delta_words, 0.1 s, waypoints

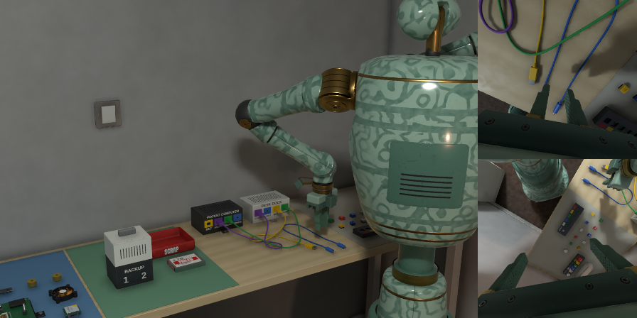R 532 446 1806, 0 100 0, -96 0 27, 110. L 265 747 1751, 0 100 1, 68 -1 74, 28. Base. Camera 812, 0 28 96, 100 1 0

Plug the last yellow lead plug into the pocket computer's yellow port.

R right 0 L left 24 down 6 near 18 tipaway 0 B500500500
